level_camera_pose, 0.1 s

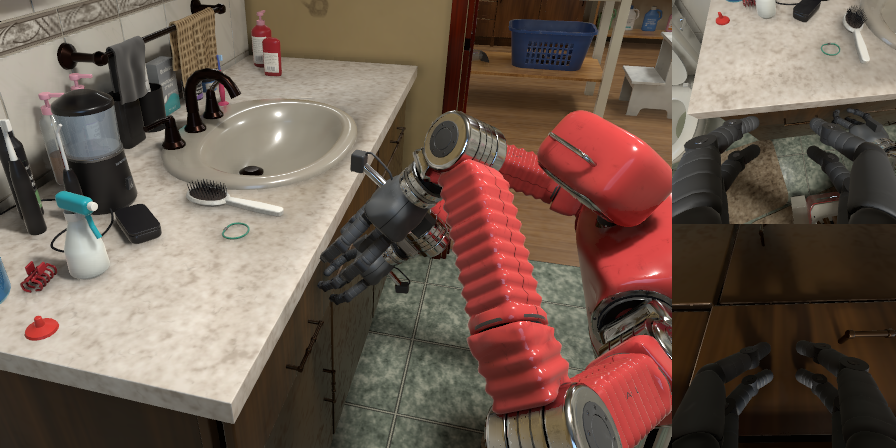R -13 692 912, -73 65 21, -27 0 -96, 27, tips 18 -22 146, 18 21 146, -18 21 146, -18 -21 147. L 13 447 668, -58 78 25, 40 0 92, 56, tips 18 36 146, 18 -36 147, -18 -36 146, -18 36 147. Camera 1392, 0 52 86, 100 1 0
R497673478427565521473500404027t500500500i500500500m500500500r500500500 L503612417442578525540500592056t500500500i500500500m500500500r500500500

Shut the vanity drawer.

R497673478427565520473500404027r500499501 L503612417442578525540500592055
